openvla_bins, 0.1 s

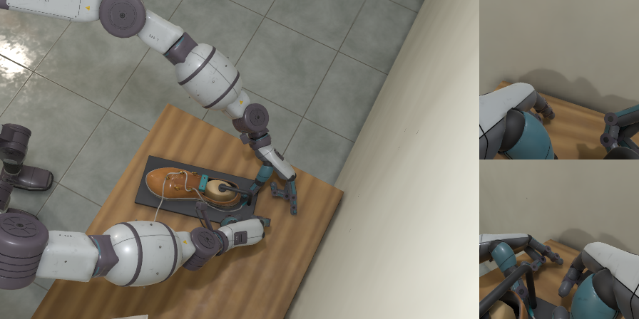R 18 165 1608, 1 -17 98, 100 6 0, 7, tips 24 39 133, 27 78 135, 9 54 93. L 88 127 1653, -24 94 26, -97 -25 3, 88, tips 20 17 150, 21 -129 153, 9 -54 93. Base. Camera 1613, 5 -34 -94

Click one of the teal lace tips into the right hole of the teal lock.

128 128 128 128 128 128 15 128 128 128 128 128 128 128 128 128 129 125 129 128 128 128 196 128 128 128 128 128 128 128 128 128 128 128 128
